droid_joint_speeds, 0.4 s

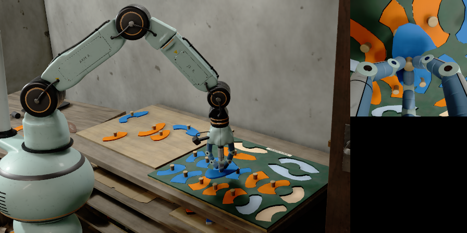R joints 47 46 91 6 40 -93, 371 -407 84, 1 1 -100, 75 66 1, 11, tips 0 -13 146, 13 7 146, -11 6 146. Torso joints 313. Base. Camera -719 -1339 817, 65 67 -36, 70 -71 -6

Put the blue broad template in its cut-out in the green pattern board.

[0.32, 0.32, -0.66, -0.04, 0.36, -1.23, 1.00, 0.000, 0.000, 0.000, 0.000, 0.000, 0.000, 0.000, 0.000, 0.000, 0.000, 0.000, 0.000, 0.000]
